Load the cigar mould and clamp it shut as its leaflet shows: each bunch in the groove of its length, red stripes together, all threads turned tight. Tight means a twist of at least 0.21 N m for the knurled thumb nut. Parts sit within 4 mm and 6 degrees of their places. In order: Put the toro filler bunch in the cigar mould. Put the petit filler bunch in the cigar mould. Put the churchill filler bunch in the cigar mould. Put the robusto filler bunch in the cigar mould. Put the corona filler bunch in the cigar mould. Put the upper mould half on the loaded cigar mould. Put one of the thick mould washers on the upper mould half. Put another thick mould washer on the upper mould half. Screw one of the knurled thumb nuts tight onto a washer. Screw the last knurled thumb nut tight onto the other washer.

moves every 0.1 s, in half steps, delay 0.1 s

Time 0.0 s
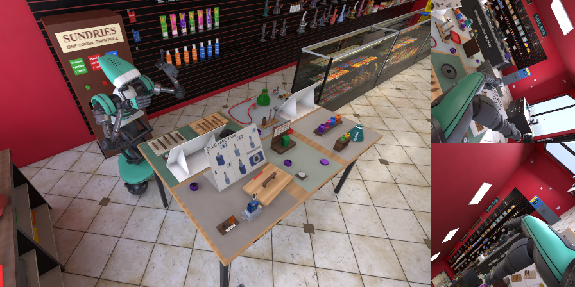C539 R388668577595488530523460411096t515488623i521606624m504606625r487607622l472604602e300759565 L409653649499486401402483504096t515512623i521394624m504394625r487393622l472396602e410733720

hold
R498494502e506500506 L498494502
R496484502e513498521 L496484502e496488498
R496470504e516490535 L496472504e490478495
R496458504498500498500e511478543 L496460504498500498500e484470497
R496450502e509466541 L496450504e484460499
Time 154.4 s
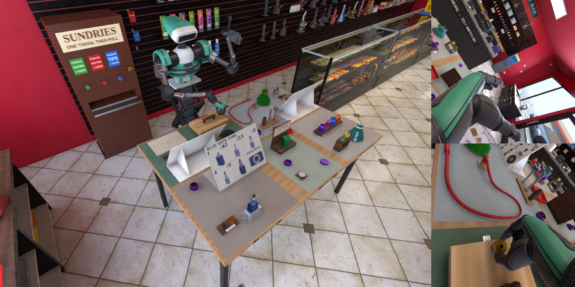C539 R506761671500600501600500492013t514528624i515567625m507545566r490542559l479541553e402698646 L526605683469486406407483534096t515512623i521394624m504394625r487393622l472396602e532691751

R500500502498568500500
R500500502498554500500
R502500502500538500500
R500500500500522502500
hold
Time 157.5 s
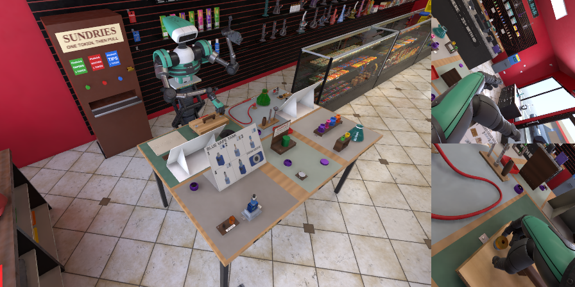C539 R503761672499600500585501447027t515519625i515580626m507543574r490540566l479539560e403706652 L526605683469486406407483534096t515512623i521394624m504394625r487393622l472396602e532691751

R464500501i499495499
R471500516i500494499
R478500527500500500500i501492499
R490500533i502492499e502504502
R501500538i502492499e514504507
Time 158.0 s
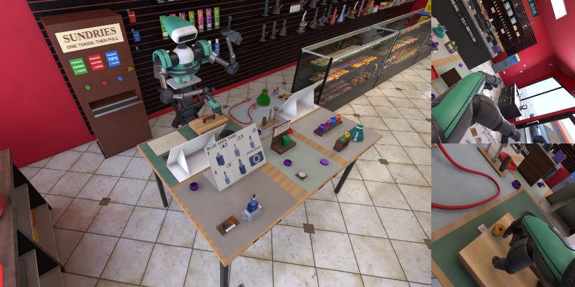C539 R495761673500600500584500446026t515519625i513577625m507543574r490540566l479539560e397707651 L525605683468486406407483534096t515512623i521394624m504394625r487393622l472396602e532691751

R515500537e523504512
R526500526i501500501
R531500512i500502501
R532500498i500503501
R525500486i500504501
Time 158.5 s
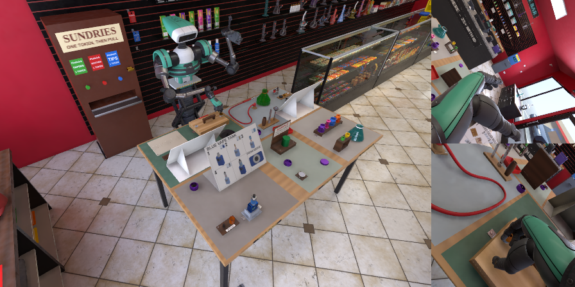C539 R501761680500600500585500447023t515519625i515571625m507543574r490540566l479539560e402708653 L526605683469486406407483533096t515512623i521394624m504394625r487393622l472396602e532691751

R520498475
R508498469i499505501
R498500466i498505500
R484500465i498504500
R474502470i498500499
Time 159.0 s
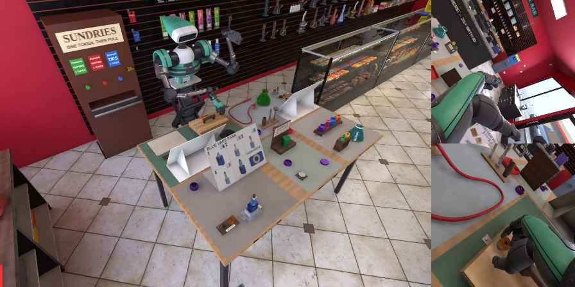C539 R504761675500600500585500447026t515519625i516577626m507543574r490540566l479539560e404707653 L526605684469486406407483533096t515512623i521394624m504394625r487393622l472396602e532691751

R467500486
R464500501i499495499
R471500516i500494500
R478500527i501492500e490502497
R490500533i502491500
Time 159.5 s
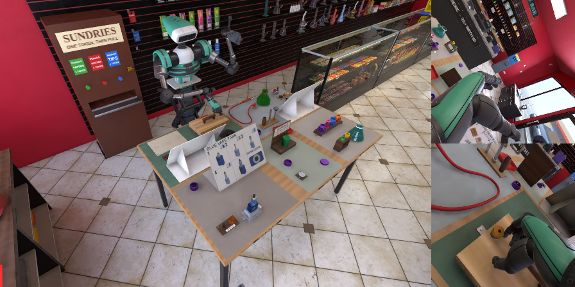C539 R496761672500600500584500446028t515519625i513580625m507543574r490540566l479539560e397707651 L525605683468486406407483534096t515512623i521394624m504394625r487393622l472396602e532691751

R501500538i502491500
R515500539
R526500526i501500500
R531500512i500502500
R530500498i500504500
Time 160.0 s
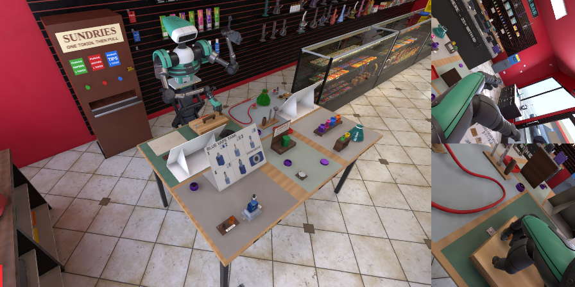C539 R498762679500600500584500446023t515519625i515570625m507543574r490540566l479539560e401708653 L525605683469486406407483533096t515512623i521394624m504394625r487393622l472396602e532691751

R525500486
R520500475
R510498469i499505501
R499500464i498506501
R485500463
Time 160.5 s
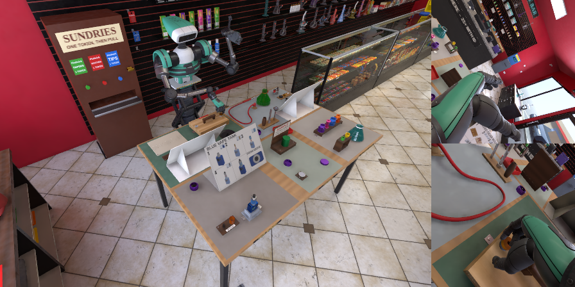C539 R504761676500600500585500447024t515519625i516574626m507543574r490540566l479539560e405708654 L526605684469486406407483533096t515512623i521394624m504394625r487393622l472396602e532691751

R472502470i498501499e473490482
R467500488i499497499
R466500502i499495499
R471500516i500494500
R478500527i501493500
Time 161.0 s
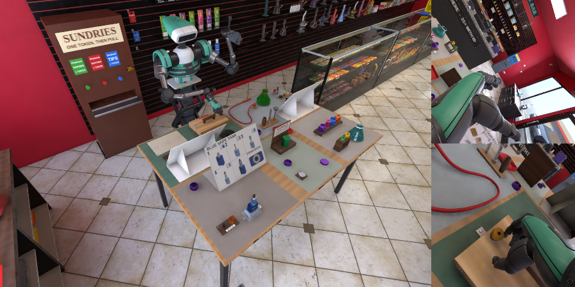C539 R498762671500600500584500446028t515519625i513580625m507543574r490540566l479539560e399706651 L525605683469486406407483534096t515512623i521394624m504394625r487393622l472396602e532691751

R490500533i502492500
R501500538i502492499
R515500539i502494499
R526500528
R531500512i501502501
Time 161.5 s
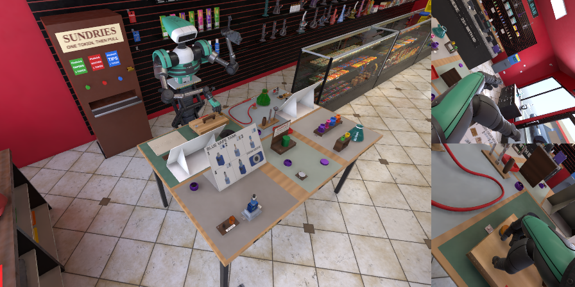C539 R497762679500600500584500446023t515519625i515570624m507543574r490540566l479539560e399708652 L525605683469486406407483534096t515512623i521394624m504394625r487393622l472396602e532691751

R532498498i500503501
R527498484i499504501
R520498477
R508500469i499505500
R500500466e493488485
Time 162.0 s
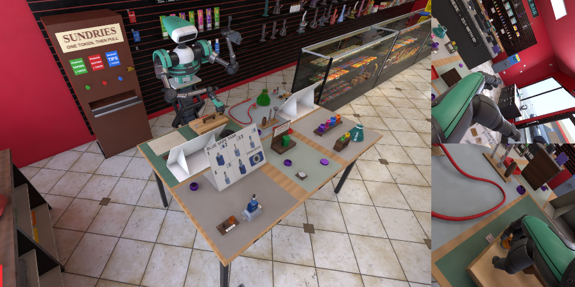C539 R504762677500600500585500447023t515519625i516572625m507543574r490540566l479539560e405708655 L526605683469486406407483533096t515512623i521394624m504394625r487393622l472396602e532691751

R505502464i498504500
R510502473
R509500485i499499500
R504498494i500498500
Ri501498500
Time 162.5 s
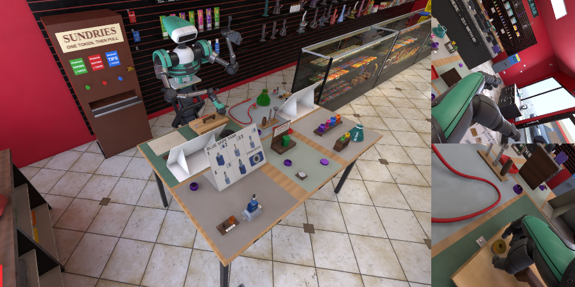C539 R506762671500600500585500447026t515519625i514576625m507543574r490540566l479539560e405706653 L525605683469486406407483534096t515512623i521394624m504394625r487393622l472396602e532691751

hold
R498500502
R491500507
R483500511
R476500504
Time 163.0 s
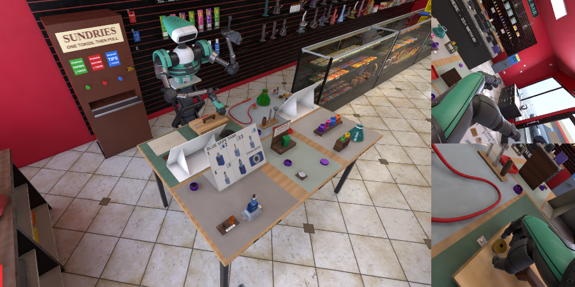C539 R505762672500600500585500447025t515519625i515575626m507543574r490540566l479539560e405706653 L526605683469486406407483534096t515512623i521394624m504394625r487393622l472396602e532691751

R470500494
R468500494i500497500
R466500502i500493500
R469500516i500491499
R476500526i501490499
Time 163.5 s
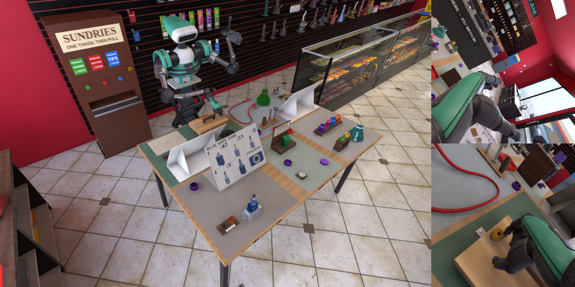C539 R498762671500600500584500446028t515519625i514580626m507543574r490540566l479539560e398707651 L526605683469486406407483534096t515512623i521394624m504394625r487393622l472396602e532691751

R489500535i502490499
R503500538i502493499
R518500533e525502510
R525500522i501501500
R529498510i500504501
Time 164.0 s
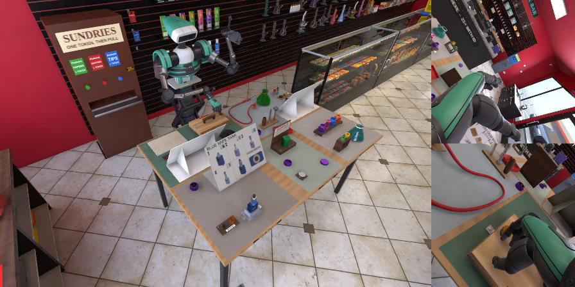C539 R497762679500600500584500446022t515519625i516569624m507543574r490540566l479539560e399709653 L525605683469486406407483534096t515512623i521394624m504394625r487393622l472396602e532691751

R530500498i499505501
R527498486
R520500475i499505501
R510500469
R499500464i498506501
